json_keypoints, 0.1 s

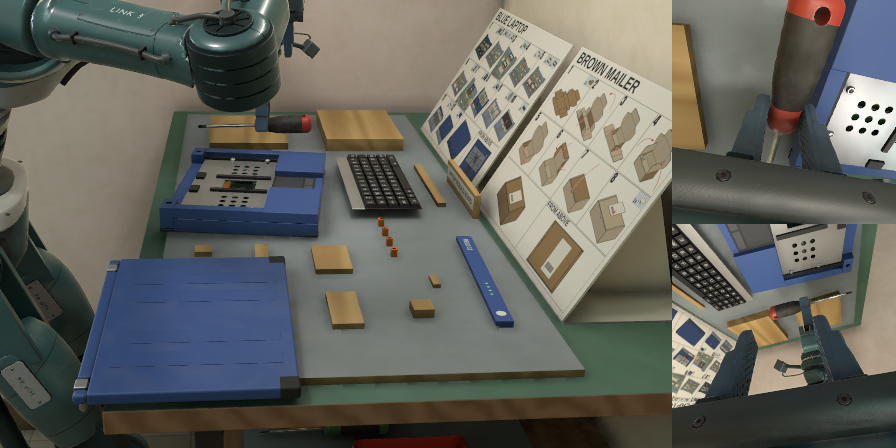R 383 -49 270, 17 56 -81, -96 27 -1, 50. L 421 192 88, -2 -7 -100, -28 -96 7, 27. Base. Camera 151 -1304 506, 25 90 -37, 97 -25 3
{"right": {"points": [363.3, -116.7, 367.0, 417.0, -58.6, 270.2, 349.4, -39.4, 269.7]}, "left": {"points": [422.6, 200.4, 208.1, 414.2, 170.1, 90.0, 427.1, 214.8, 86.8]}, "base": [0.0, 0.0, 0.000]}

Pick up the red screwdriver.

{"right": {"points": [363.2, -116.4, 367.2, 417.0, -58.3, 270.4, 349.3, -39.1, 269.9]}, "left": {"points": [424.8, 202.9, 238.1, 410.8, 167.6, 123.1, 426.8, 195.6, 117.2]}, "base": [0.0, 0.1, 0.000]}
